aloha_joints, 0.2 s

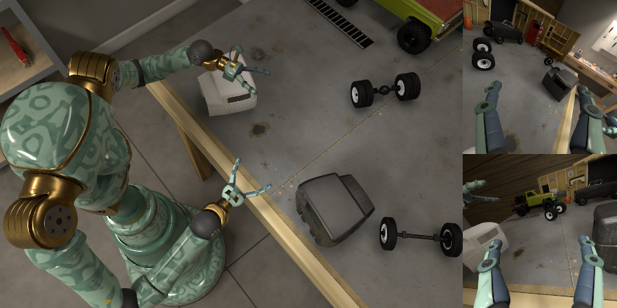R joints 26 32 -53 111 34 -9 105, 394 50 140, 57 82 -2, 81 -56 -18, 83, tips 0 -50 96, 0 49 97. L joints -9 37 24 129 63 -44 98, 393 268 222, 92 -34 -18, -26 -90 36, 83, tips 0 50 96, 0 -49 97. Torso joints 479. Camera 444 -297 963, -12 43 -89, 99 12 -8
[-0.164, 0.639, 0.418, 2.259, 1.103, -0.776, 1.703, 1.00, 0.000, 0.050, 0.096, 0.000, -0.049, 0.097, 0.446, 0.554, -0.924, 1.935, 0.586, -0.157, 1.831, 1.00, 0.000, -0.050, 0.096, 0.000, 0.049, 0.097, 0.479]

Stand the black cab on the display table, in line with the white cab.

[0.046, 0.546, 0.215, 2.304, 0.766, -0.987, 2.014, 1.00, 0.000, 0.050, 0.097, 0.000, -0.050, 0.097, 0.571, 0.666, -1.035, 1.852, 0.686, -0.002, 1.868, 1.00, 0.000, -0.050, 0.096, 0.000, 0.050, 0.097, 0.478]
